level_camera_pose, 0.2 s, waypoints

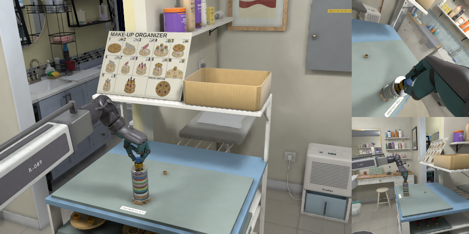R -156 579 1144, 0 100 0, 100 0 -2, 14, tips 15 32 122, 23 61 122, 6 63 123, -8 28 64, -17 31 56. Base. Camera 775, -1 35 94, 100 4 0
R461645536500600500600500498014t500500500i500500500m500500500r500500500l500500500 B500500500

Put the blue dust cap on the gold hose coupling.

R461645536500600500600500498000t500509497i499496499m500495498r500500499l500500501
